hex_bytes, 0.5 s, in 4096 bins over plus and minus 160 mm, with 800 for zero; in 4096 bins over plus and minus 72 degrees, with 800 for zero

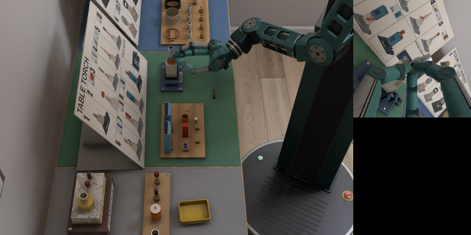R -7 1097 1060, -100 6 1, -2 -50 87, 6, tips 0 -11 152, 10 6 152, -10 6 152. Base. Camera 1209, -1 80 60, 100 1 0

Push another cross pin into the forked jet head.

800800800800800800EBC8007DE7F983181A8057E280A7F8800800800
